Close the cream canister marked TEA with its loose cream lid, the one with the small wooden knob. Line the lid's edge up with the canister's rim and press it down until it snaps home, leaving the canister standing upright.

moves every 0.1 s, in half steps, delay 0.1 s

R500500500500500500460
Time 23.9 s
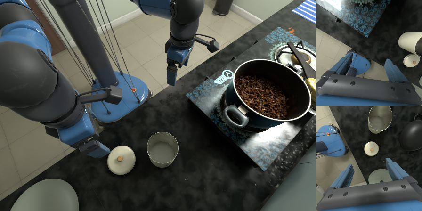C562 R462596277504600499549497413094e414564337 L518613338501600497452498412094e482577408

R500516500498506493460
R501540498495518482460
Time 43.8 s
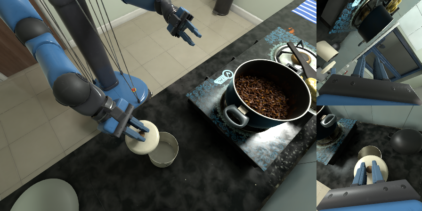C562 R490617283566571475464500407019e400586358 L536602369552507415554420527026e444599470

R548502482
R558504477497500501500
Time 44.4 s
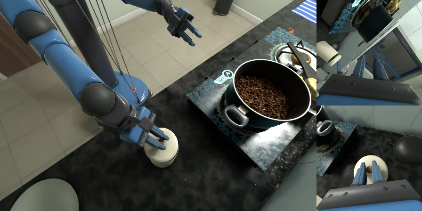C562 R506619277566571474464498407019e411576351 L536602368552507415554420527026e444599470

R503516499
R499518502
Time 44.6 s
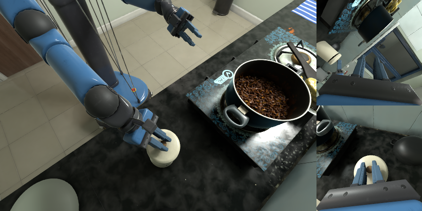C562 R507621276566570473465498407019e413575350 L536602369552507415554420527026e444599470

R499520502
R500520500
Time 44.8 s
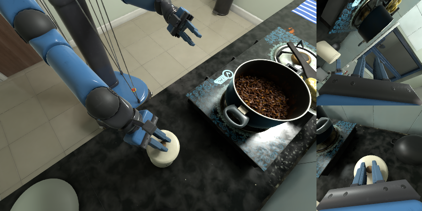C562 R507623276566570473464498407019e413575350 L536602369552507415554420527026e444599470

R500520500
hold
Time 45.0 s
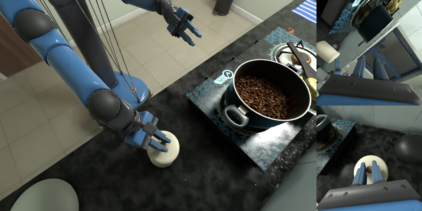C562 R507626276566570473465498407019e413574349 L536602369552507415554420527026e444599470

hold
hold
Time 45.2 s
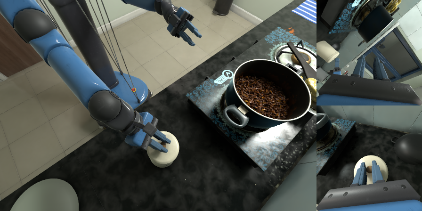C562 R507626276566570473464498407019e413574349 L536602369552507415554420527026e444599470

R500512500
R499522502
R497530501
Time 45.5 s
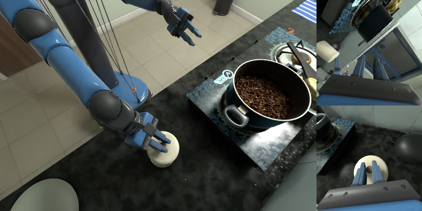C562 R507626276566570473464498407019e413574349 L536602369552507415554420527026e444599470

R500536500
R499538502
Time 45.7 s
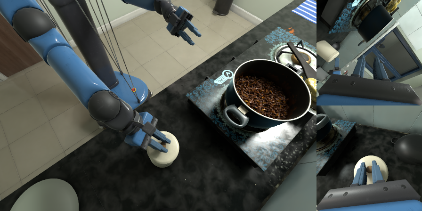C562 R507626276567569472464497407019e413574349 L536602369552506415554420527026e444599470

R499536502
R499526502
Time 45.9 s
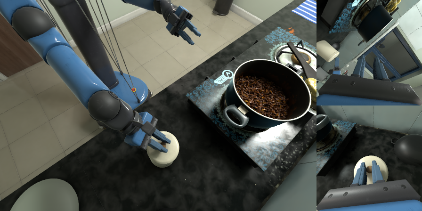C562 R507626276568568472464497407019e413574349 L535601370552506415554420527026e444599470

R497516501
R499514502
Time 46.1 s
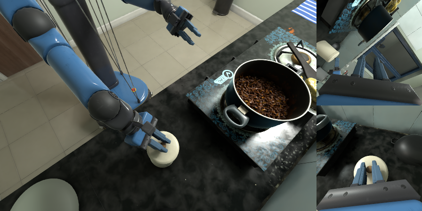C562 R507626276567568472464497407019e413574349 L536602369552506415554420527026e444599470

hold
hold
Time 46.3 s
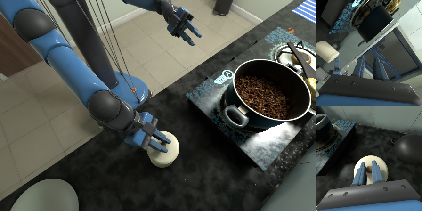C562 R507626276567569473464497407019e413575349 L536602369552507415554420527026e444599470

R499514502501500503540
R499514502501500503540
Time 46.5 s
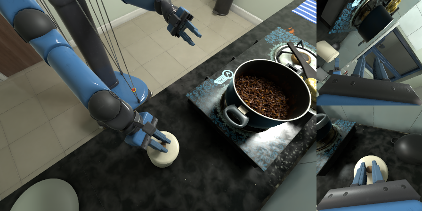C562 R507626276567569472464497407019e413574349 L536602369552506415554420527026e444599470

R499514502503500503540
R499514502501500503540
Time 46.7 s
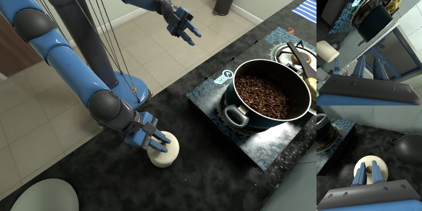C562 R507626276567569472464497407019e413574349 L536602369552506415554420527026e444599470

R500508500500500500536
hold
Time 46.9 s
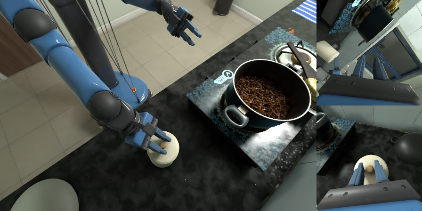C562 R507627276566570473464497407039e413574349 L536602369552507415554420527026e444599470

R498508499501500503500
hold
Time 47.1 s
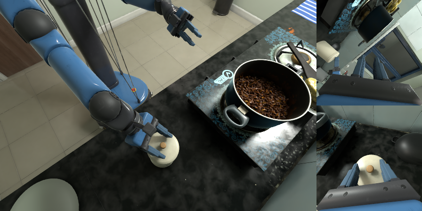C562 R507628277567570473464498407061e413575349 L536602369552507415554420527026e444599470

R498500499
R491484503
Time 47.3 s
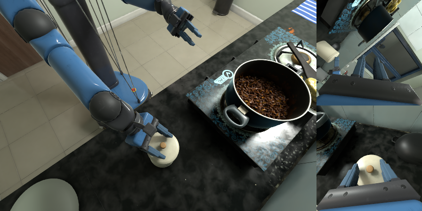C562 R507628277566570473464498407061e413574349 L536602369552507415554420527026e444599470

R481464507
R466446514
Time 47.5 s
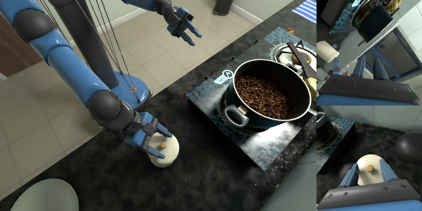C562 R506627277566570473464498407061e412575350 L536602369552507415554420527026e444599470

R450436524
R438438529
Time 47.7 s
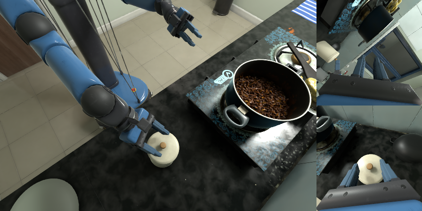C562 R502621278566570473464498407061e409579352 L536602368552507415554420527026e444599470

R436446528
R449460521
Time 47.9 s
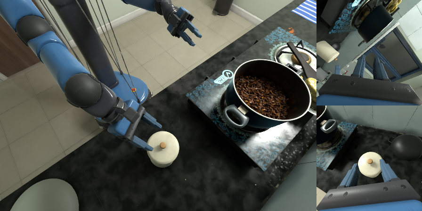C562 R497615280566570473464498407061e404583356 L536602368552507415554420527026e444599470

R464472516
R481484507
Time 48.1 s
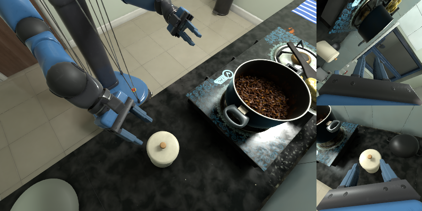C562 R489609284566570473464497407061e400586359 L536602369552507415554420527026e444599470

hold
R500500500
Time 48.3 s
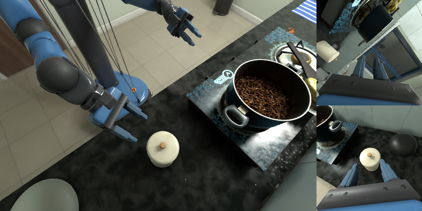C562 R487607285566570473464498407061e399587360 L536602369552507415554420527026e444599470

hold
hold
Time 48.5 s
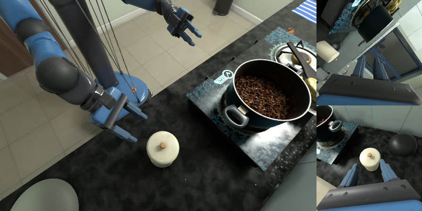C562 R487607284566570473464498407061e399587359 L536602369552507415554420527026e444599470

hold
hold
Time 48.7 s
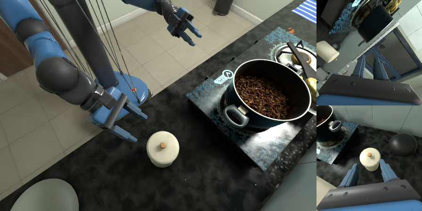C562 R487607284566570473464498407061e399587359 L536602369552507415554420527026e444599470

hold
hold
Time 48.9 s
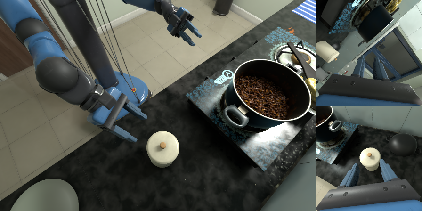C562 R487607284566570473464498407061e399587359 L536602369552507415554420527026e444599470

hold
hold
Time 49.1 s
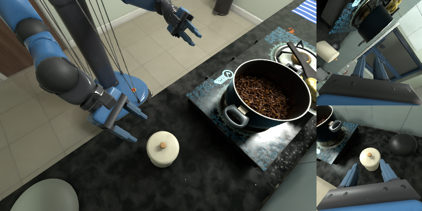C562 R487607284566570473464498407061e399587359 L536602369552507415554420527026e444599470

done
